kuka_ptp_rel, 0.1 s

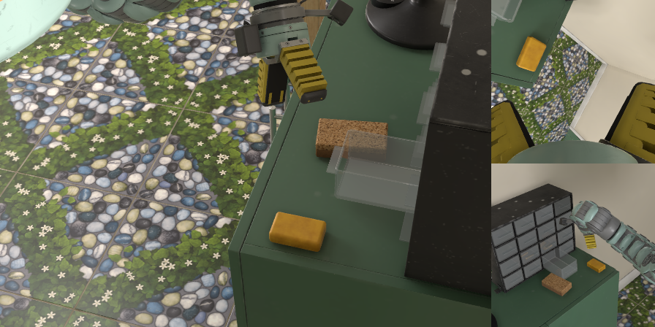R joints 63 12 30 23 14 -39 -39, 132 -453 1019, -56 -32 -76, -53 -57 63, 87. Torso joints 659. Camera -560 -654 1672, 64 25 -73, 31 -95 -6

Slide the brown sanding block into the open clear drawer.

PTP_REL {A1 0.86, A2 -0.29, A3 0.24, A4 0.38, A5 3.31, A6 0.41, A7 4.52}
SET_torso({t1 -3.0})
